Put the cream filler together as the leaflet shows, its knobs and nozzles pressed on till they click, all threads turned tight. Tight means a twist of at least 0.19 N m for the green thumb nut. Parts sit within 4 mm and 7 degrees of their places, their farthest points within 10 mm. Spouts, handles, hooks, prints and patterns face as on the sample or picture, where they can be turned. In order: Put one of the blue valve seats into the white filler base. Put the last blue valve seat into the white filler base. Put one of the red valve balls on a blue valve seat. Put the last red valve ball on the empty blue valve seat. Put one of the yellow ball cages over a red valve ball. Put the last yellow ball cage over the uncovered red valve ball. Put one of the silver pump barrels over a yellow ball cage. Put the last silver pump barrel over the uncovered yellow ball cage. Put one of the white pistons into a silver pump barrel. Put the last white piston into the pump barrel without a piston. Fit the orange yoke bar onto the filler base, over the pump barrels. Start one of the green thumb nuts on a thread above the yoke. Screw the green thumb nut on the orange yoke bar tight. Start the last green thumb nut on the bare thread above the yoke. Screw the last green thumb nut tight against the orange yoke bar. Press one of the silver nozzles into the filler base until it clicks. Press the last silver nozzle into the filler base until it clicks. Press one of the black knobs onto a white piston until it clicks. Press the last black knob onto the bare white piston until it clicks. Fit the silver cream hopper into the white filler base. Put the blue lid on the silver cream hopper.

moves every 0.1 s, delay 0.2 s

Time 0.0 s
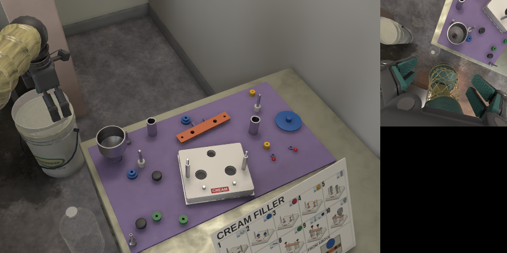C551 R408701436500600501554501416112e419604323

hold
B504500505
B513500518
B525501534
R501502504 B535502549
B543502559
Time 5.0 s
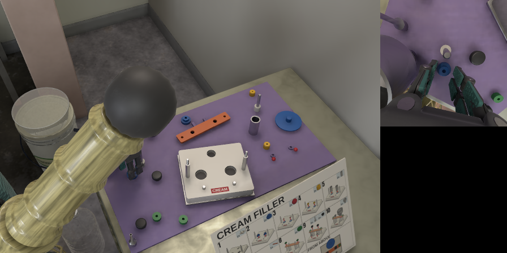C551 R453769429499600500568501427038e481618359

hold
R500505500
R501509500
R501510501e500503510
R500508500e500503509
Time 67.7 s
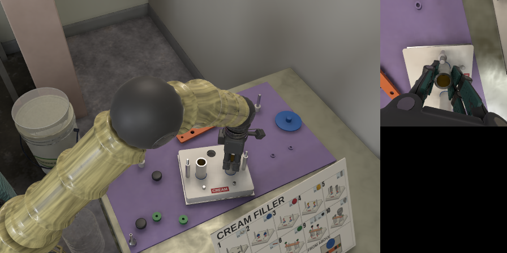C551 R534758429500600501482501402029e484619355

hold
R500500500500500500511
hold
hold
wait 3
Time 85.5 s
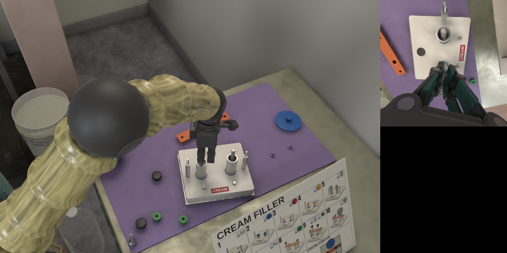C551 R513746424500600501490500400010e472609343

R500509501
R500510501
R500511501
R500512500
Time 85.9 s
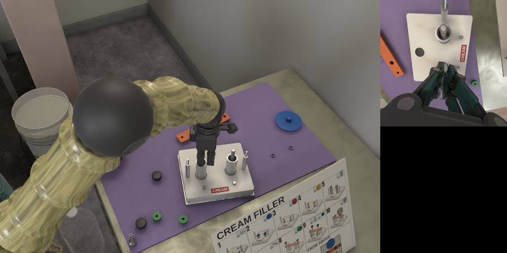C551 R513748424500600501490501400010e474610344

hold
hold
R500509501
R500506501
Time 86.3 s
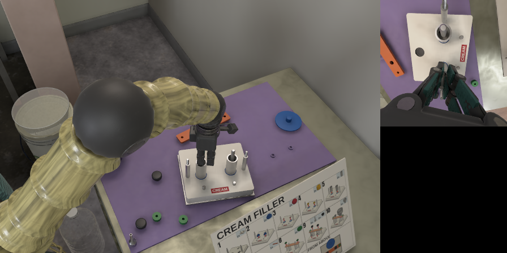C551 R513748424500600501490501400010e474610344

R500504501
R500503501500500499510
R500502501500500499508
hold
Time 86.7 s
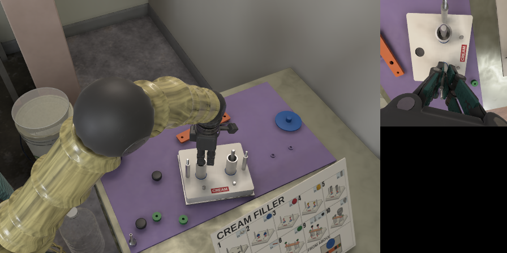C551 R513748425499600500491500400010e473610344

R499499500
R499498499
R500492500
R500484501
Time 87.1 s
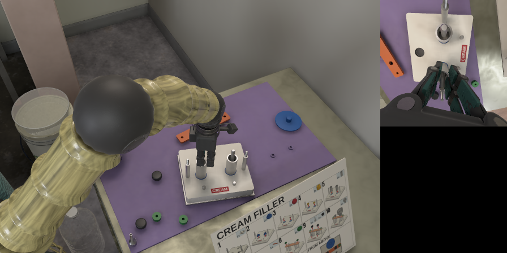C551 R513749425500600500491500400018e473610345

R499471504500499500500e493495484
R499462508500497500500
R500466520500493500500
R500480533500489500534
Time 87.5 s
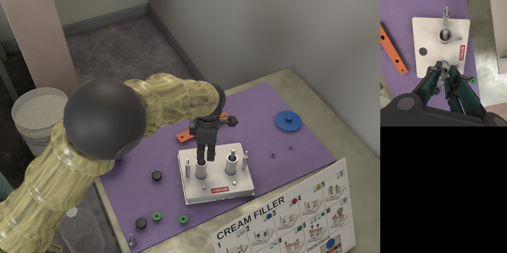C551 R513740426500600501492501400018e471608341

R500500541500486500500
R500516543500485501500e521517533
R500528542500485500500e524522537
R500534540500485500500
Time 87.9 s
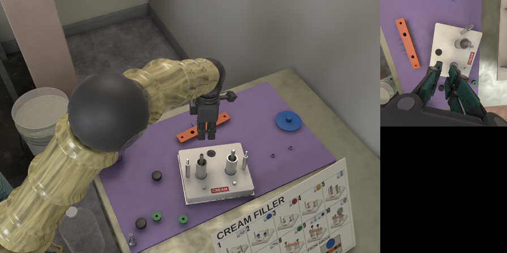C551 R513734440500600500509500400018e472609345

R500536540500486500500
R500535540501486500500
R500536540501486500500
R500536539501486500500e517529537
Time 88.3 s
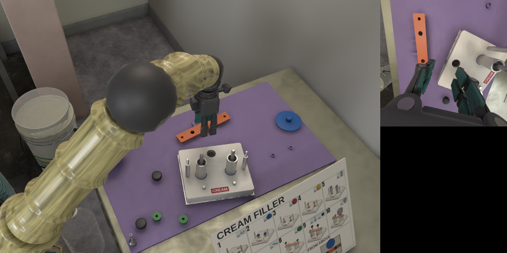C551 R513748457500600500530500405052e481619362

R500536537501487500500e516530535
R500535532501489500500e512528531
R500527521501492499500e508521522
R499518511501496499500e504513512
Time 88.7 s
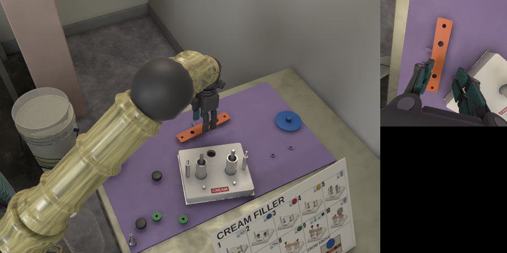C551 R513763474499600500549500413052e488631379

R499508504501498500500e502506505
R500503501
R500500500
hold
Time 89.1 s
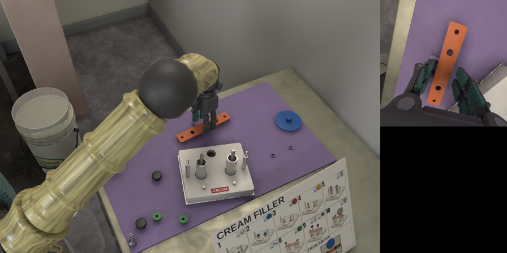C551 R513770478500600500554500416052e490638386

hold
hold
R500503500
R499507499
R499509499
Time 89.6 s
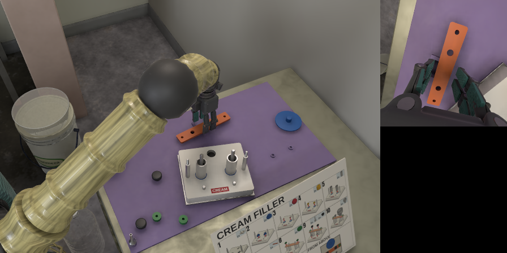C551 R513770478500600500554501416052e490638386

R500508500
hold
R500502500
R499501500500500500460
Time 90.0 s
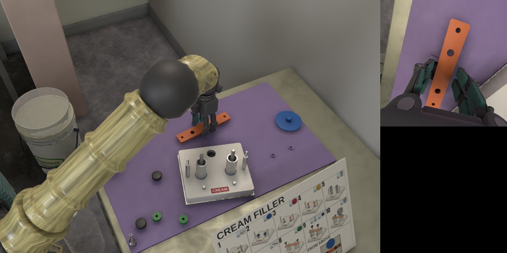C551 R513773478499600500554501416052e491639387

R499500500500500500460
R500499500500500500460
R500500500500500500490
R500499500500501500490
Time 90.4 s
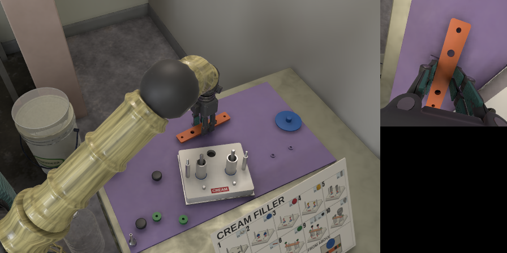C551 R513774478499600500554501416036e491639388

R500494498500501499490
R500486495500501499500
R501475486500503500500
R504468476500506500500e498480468
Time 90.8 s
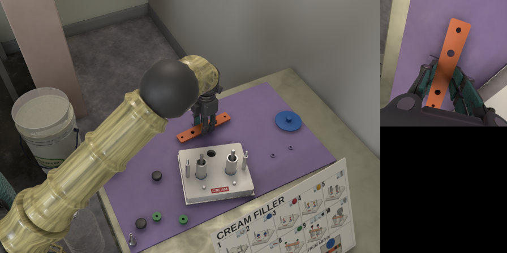C551 R513773478500600500553500415036e490639387

R505466467500507500500e498477461
R506467462500508501500e495476460
R506466461500509501500e492477459
R506466461499509500500e490479459
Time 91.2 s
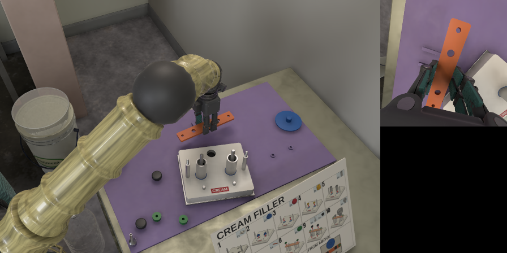C551 R515761468500600501547501412036e489630375

R506466461499509500500
R506467461499508500500
R506469460499509500500
R506472460499509500500
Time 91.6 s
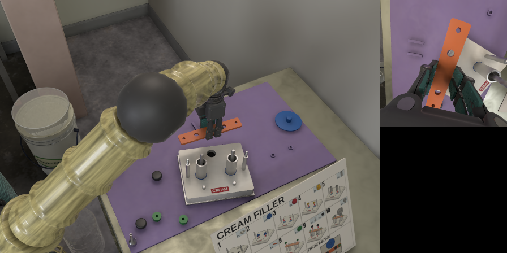C551 R517747451500600501535501406036e485621357

R506481461499509500500e491490464
R506492464499508500500
R505502475499506500500
R502506486
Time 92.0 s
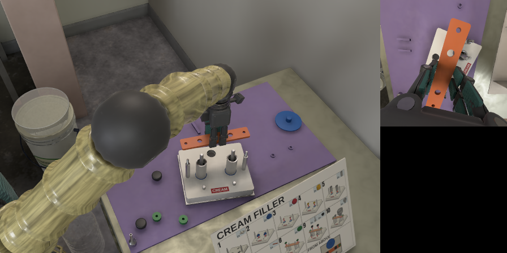C551 R520736434500600501522501403036e479614340

R501506494499501500500
R500503498
hold
hold
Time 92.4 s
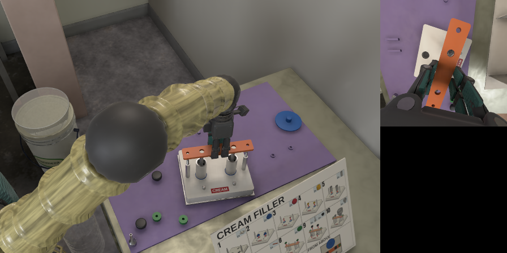C551 R522738427500600500517500401036e478614335

R499499501
hold
hold
hold
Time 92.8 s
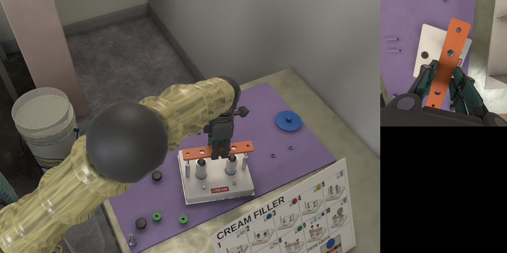C551 R522738426500600500517500401036e478614335

R499501500
R499504500
R500505500
R500506500
R499509500
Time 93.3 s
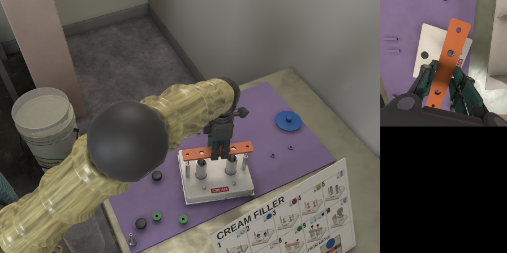C551 R522739426500600500517500401036e479614336

R499513500
R500515501
R500516500e508506505
R500513500
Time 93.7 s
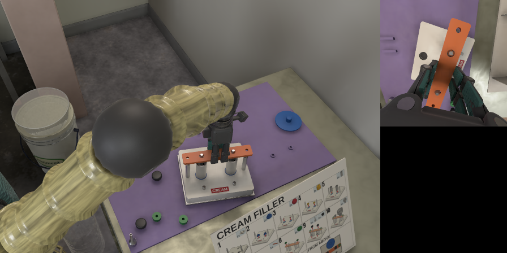C551 R522744426500600500517500401036e480615338

R500508500501500500500
R499504500
hold
hold
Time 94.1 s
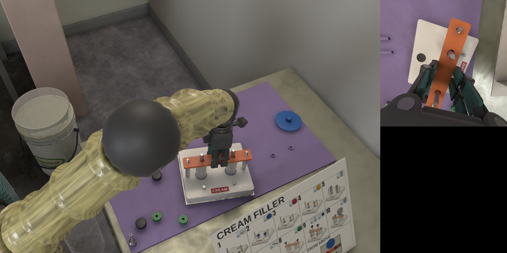C551 R522750427500600501517501401036e483617340

R500500500
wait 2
R500500500500500500510
R500500500500500500507
hold
R499500501
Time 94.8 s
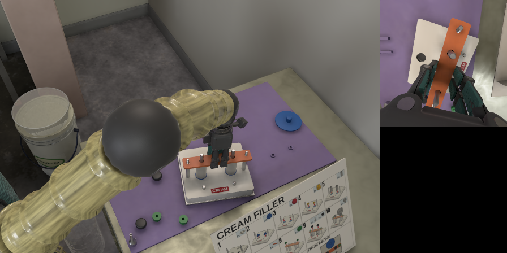C551 R522750426500600501517501401040e483617340

R499497501
R499490501
R496481502500498500500
R492471505500495500500
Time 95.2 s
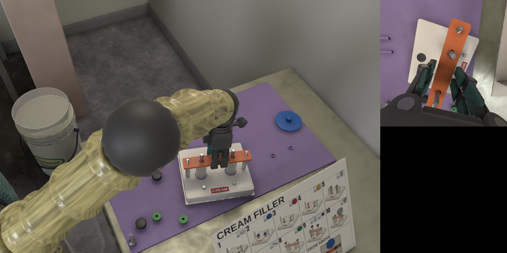C551 R522749427500600501517501401044e483617340

R486468510500492499500e490492490
R481473514500489500500
R478483516500487500500
R478494516500487500500
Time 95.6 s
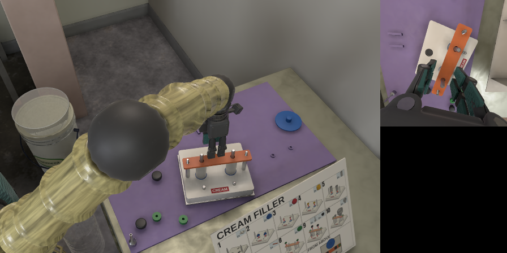C551 R517737430500600501526501403044e479614336

R480501514500489500500
R486503510500492501500
R493502505500495501500
R498500502500498500500
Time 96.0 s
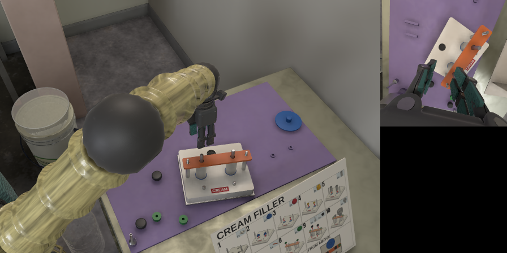C551 R509735436500600501542501409044e477612338

hold
hold
R499500500
hold
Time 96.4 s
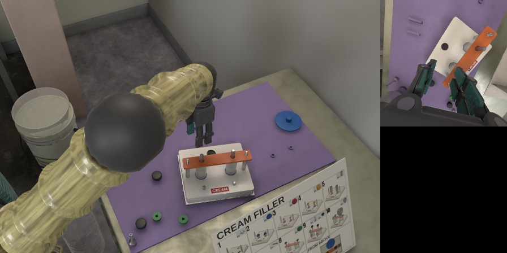C551 R508735437500600501545501411044e478613339

hold
hold
R499500500e503502497
Re503502497
hold
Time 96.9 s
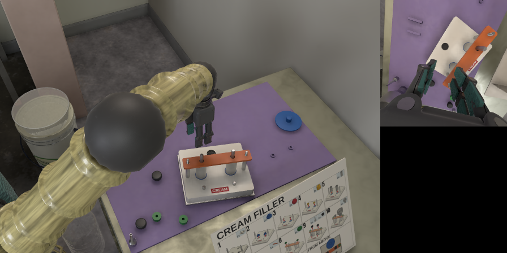C551 R507735437500600501545501411044e478613339

hold
B499500499
B492500495
B478500488
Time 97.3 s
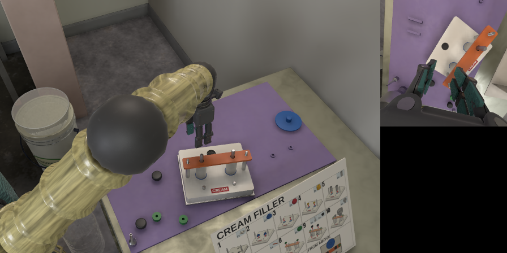C551 R507735437500600501545501411044e478613339

B464500485
B453500483
B446500479
R500499499 B444500477
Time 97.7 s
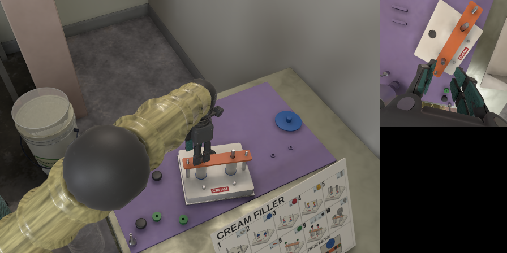C551 R505735417500600501540501408044e472613325

R500499498 B448500477
B457499480
R500501503 B470499487
B485499494
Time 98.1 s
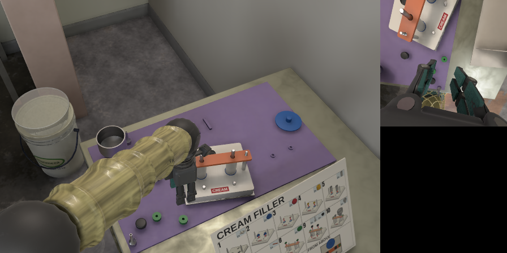C551 R495735386500600501532501405044e454613296

hold
hold
hold
hold
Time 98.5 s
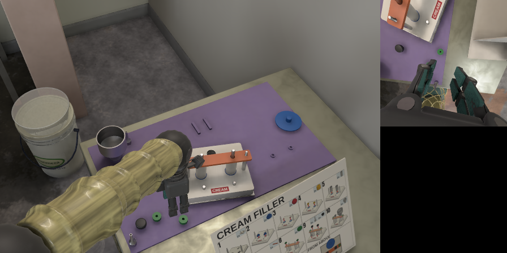C551 R492736381500600501531501405044e448613288

R499499500
hold
hold
hold
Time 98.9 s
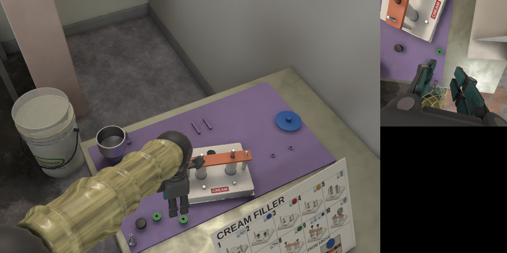C551 R492735380500600501530501405044e448613288

R496506502500498500500 B500500500
R493514505500495500500
R487526509500492500500
R482536512500489500500e514510520
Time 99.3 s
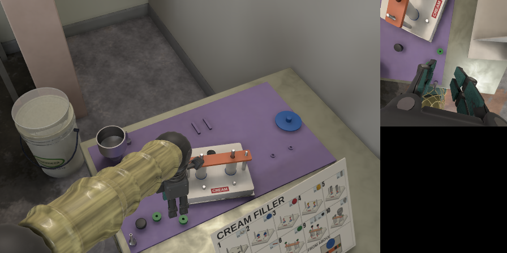C551 R491737380500600501533501405044e448613288

R479542514500487500500e517513524
R478543515500486500500e516513528
R479543513500487500500e514514530
R481540512500488500500
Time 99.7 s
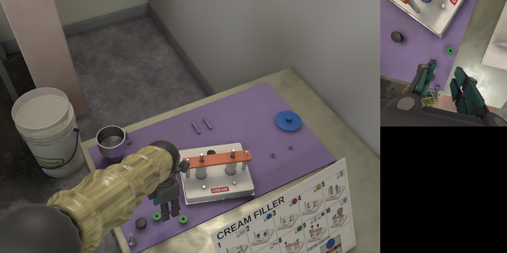C551 R483753386500600500548500412044e453617296

R486530508501492500500
R493519504501496500500
R497508501
R499502501
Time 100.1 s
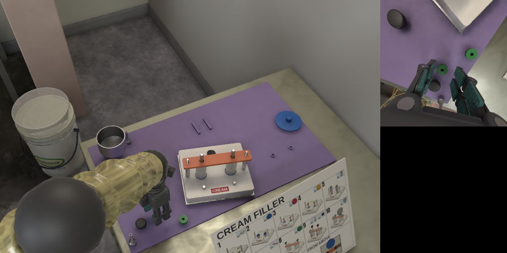C551 R476769390500600500561500420044e458622309

hold
hold
R500504500500499500500
R500509500
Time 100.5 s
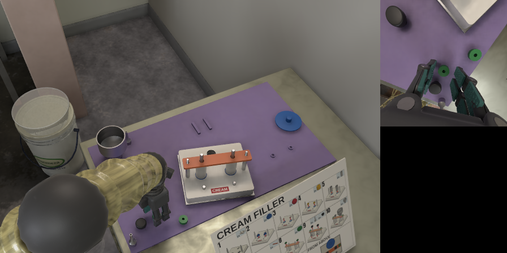C551 R476770391500600501561501421044e459623311

R500510500
R500508501
R500504500
R500502500
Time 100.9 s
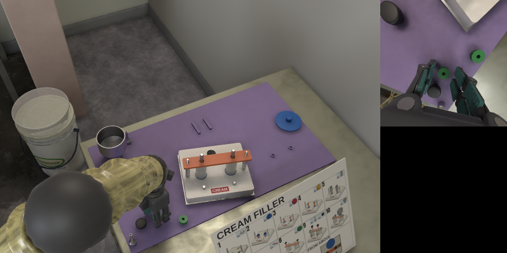C551 R476773391500600501562501421044e460624313

hold
hold
R500500500500500500460
R500500500500500500460
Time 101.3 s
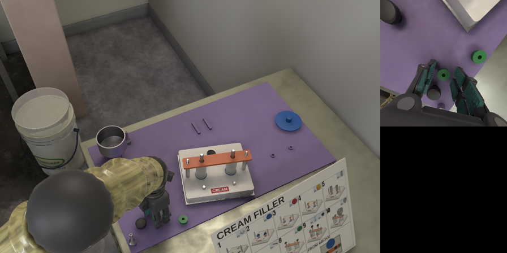C551 R476774391500600501562501421044e460625314

R499500500500500500460
R499499500500500500475
hold
R501494501500499500500
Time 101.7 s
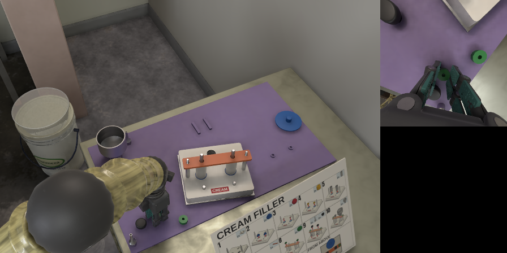C551 R476775391500600501562501421024e460625314

R503488502500497500500e502500489
R508483505500493500500e506503484
R513481508500489500500
R517482511500485500500
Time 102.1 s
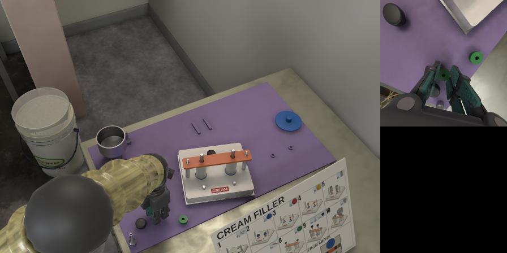C551 R477771391500600501564501424024e460625312

R520484512500482500500
R520485513500481500500
R520485513500481500500
R520485513500481500500e512514492
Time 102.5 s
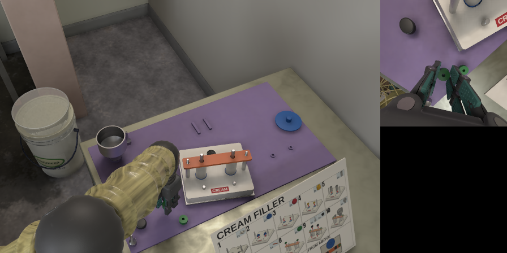C551 R485763396500600500581501441024e464628306

R520484513500481500500e512514493
R521484512500482500500e510512496
R521485512500482499500e509511498
R520485513500481499500
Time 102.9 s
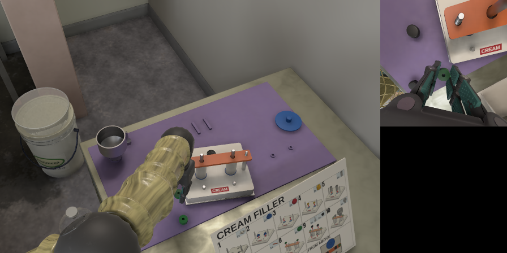C551 R494756401499600500594501466024e469634302

R520484513501481500500
R520485513501481500500
R521485512500482499500
R520485513500482499500
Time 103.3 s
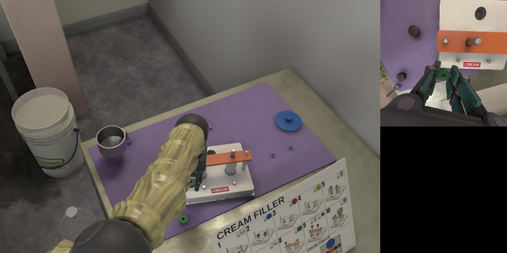C551 R503750406499600501600501494024e473639302

R519486513500481500500
R520487513500481500500
R521489513500482500500e508513507
R520489513500482499500
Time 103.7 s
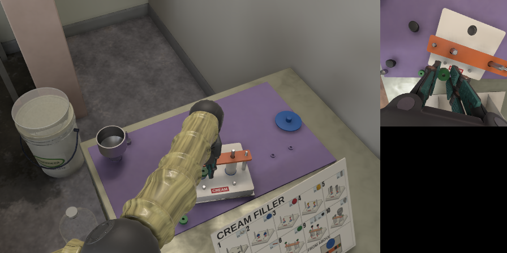C551 R512743412499600500597501522024e476643304

R520489512500481499500
R520489513501481500500
R520490513501481500500
R520490513500481499500
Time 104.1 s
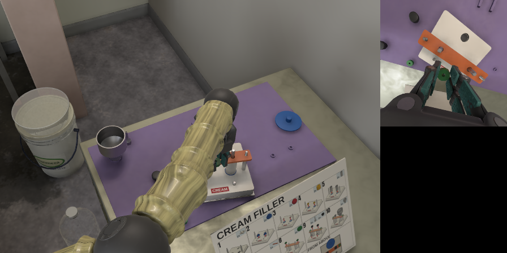C551 R521739417500600500587500549024e479648308

R520490512500482499500
R520492513500482499500
R520495512500481500500e506515514
R520499513500481500500
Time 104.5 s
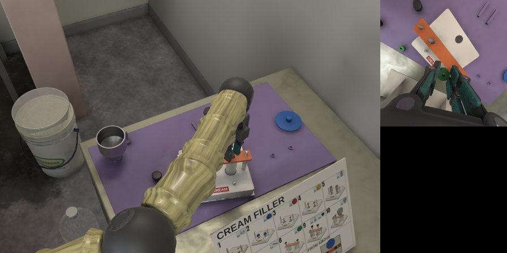C551 R530734422500600501571500571024e481652314

R521503512500482499500
R519507512500483499500
R515511511501484499500
R511511507501489499500
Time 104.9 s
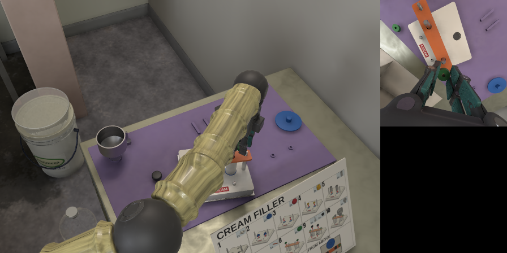C551 R540735427499600500548500588024e483658322

R506510503500494500500
R502506502
R500504501
hold
